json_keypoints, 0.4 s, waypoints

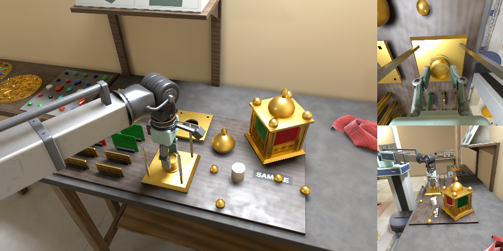R 391 596 76, 0 0 -100, 0 -100 0, 45. Camera 628 131 659, -26 70 -67, 95 30 -6
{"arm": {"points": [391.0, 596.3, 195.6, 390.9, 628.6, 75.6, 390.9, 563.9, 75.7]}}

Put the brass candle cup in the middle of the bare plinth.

{"arm": {"points": [390.9, 596.2, 187.8, 390.9, 623.7, 67.8, 391.0, 568.8, 67.8]}}
